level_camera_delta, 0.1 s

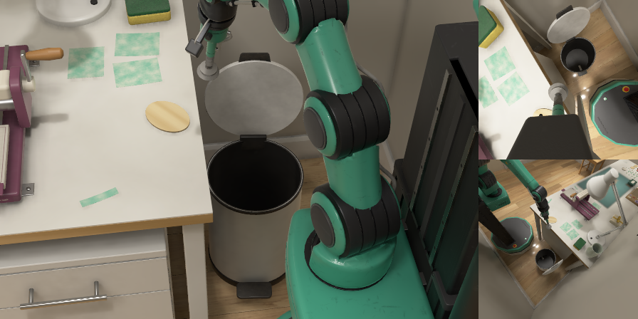R -57 1078 1182, -11 97 23, 93 18 -32, 40. Camera 1880, 0 75 66, 100 0 0

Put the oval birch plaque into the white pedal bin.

R467488464491509501500
